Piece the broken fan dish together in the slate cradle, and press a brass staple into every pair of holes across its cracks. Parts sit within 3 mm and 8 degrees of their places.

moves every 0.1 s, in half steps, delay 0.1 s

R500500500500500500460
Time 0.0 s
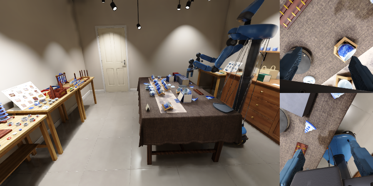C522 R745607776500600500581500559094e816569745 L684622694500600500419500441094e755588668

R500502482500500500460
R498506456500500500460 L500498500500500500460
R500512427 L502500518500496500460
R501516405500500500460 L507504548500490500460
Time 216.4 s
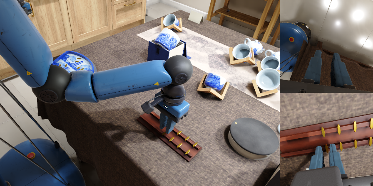C541 R526638367500600500569500428015e447589360 L362631514500600500558500582022e347593438

R499522502500502500500
R499522502
R500516500
hold
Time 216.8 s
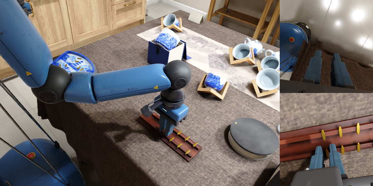C541 R526643367499600500568500427015e447589360 L362631514500600500558500582022e347593438

R500502500
R500500500501500498485
hold
hold
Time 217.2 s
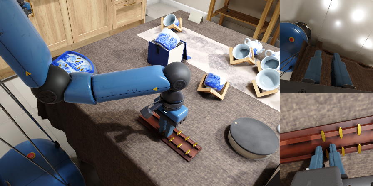C541 R526643367500600501568500427015e446589360 L362631514500600500558500582022e347593438

hold
hold
hold
hold
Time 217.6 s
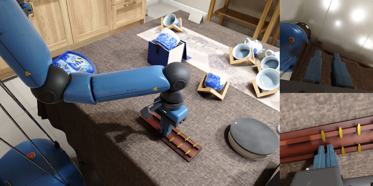C541 R526643367500600501568500427005e446589360 L362631514500600500558500582022e347593438

hold
R500484500
R496468502
R479462520
R459464542499498502500
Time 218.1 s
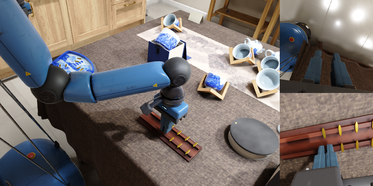C541 R525638367500600501568500427005e446589360 L362631514500600500558500582022e347593438

R439478563499494502500
R426492575500492500500
R421500579500494500500
R420502581502494501500
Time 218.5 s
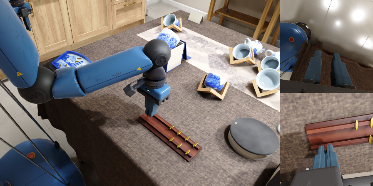C541 R509634384501600499572499430005e434592362 L362631514500600500558500582022e347593438

R421502582502492501500
R422500580502492501500
R422500580502494501500
R421502582502494501500
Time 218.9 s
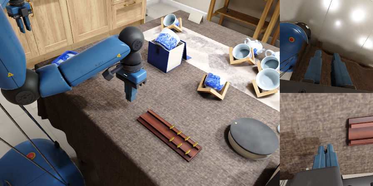C541 R492634402501600500575499434005e425593361 L362631514500600500558500582022e347593438

R421502582502494501500
R421502582501494503500
R421500582502494501500
R420500583502492501500
